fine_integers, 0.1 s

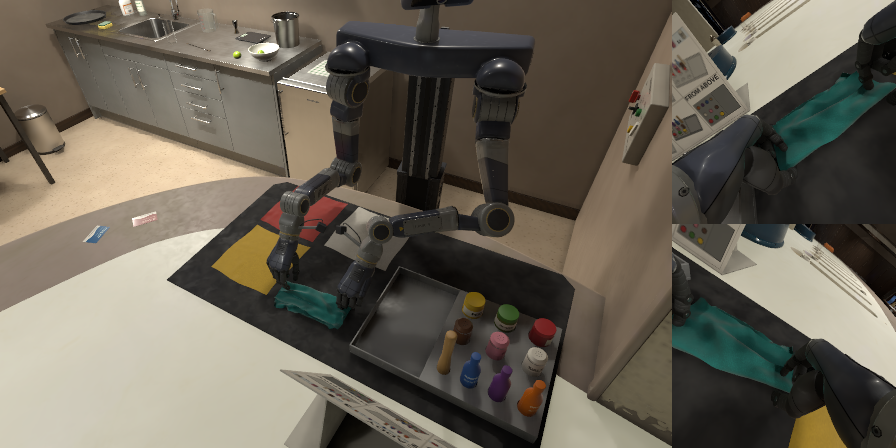R 506 -239 23, 4 12 -99, 99 -13 2, 14, tips 15 27 124, 15 67 125, 7 43 75, -10 40 66, -22 39 60. L 513 -59 22, 0 -12 -99, -99 16 -2, 16, tips 15 -25 124, 15 -68 125, 6 -43 74, -10 -40 66, -21 -40 60. Base. Camera 1193 233 989, -67 -31 -67, -38 92 -4
50562,-23875,2253,-23102,-20257,-1656,1351,1475,2652,12401,1499,6672,12514,651,4335,7463,-974,4041,6575,-2163,3900,5974,51319,-5871,2221,19818,-23272,1418,1599,1521,-2496,12418,1507,-6843,12515,629,-4348,7442,-984,-4016,6636,-2131,-3952,5959,0,0,0

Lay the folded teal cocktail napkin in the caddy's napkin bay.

50533,-23883,1881,-23108,-20265,-1663,1390,1454,2618,12404,1472,6720,12518,646,4329,7467,-975,4042,6580,-2146,3902,5987,51293,-5886,1855,19821,-23272,1435,1593,1511,-2486,12417,1521,-6840,12558,621,-4349,7501,-989,-4047,6678,-2087,-3975,5966,8,-3,1
